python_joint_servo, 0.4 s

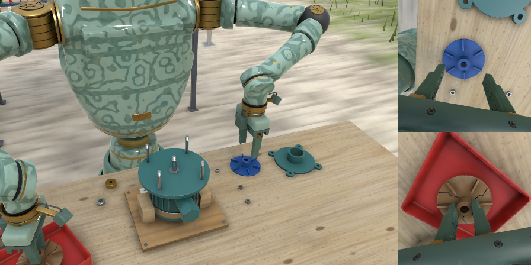R joints 95 53 -109 90 -115 82 -56, 510 -331 54, -1 0 -100, 94 -34 0, 23. L joints 100 61 -115 129 100 -85 4, 369 259 78, 1 0 -100, 100 -1 1, 64. Torso joints 310. Base. Camera 1072 -221 720, -74 34 -58, 39 92 4
right.servo_j([1.658, 0.916, -1.898, 1.568, -2.015, 1.429, -0.969])
right.gripper.move(0.023)
left.servo_j([1.753, 1.069, -2.005, 2.249, 1.743, -1.483, 0.066])
left.gripper.move(0.064)
torso.move(0.310)
base.move(0.000, 0.000, 0.000)

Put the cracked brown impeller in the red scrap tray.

right.servo_j([1.601, 0.896, -1.896, 1.534, -2.022, 1.373, -0.951])
right.gripper.move(0.000)
left.servo_j([1.753, 1.068, -2.005, 2.248, 1.743, -1.482, 0.065])
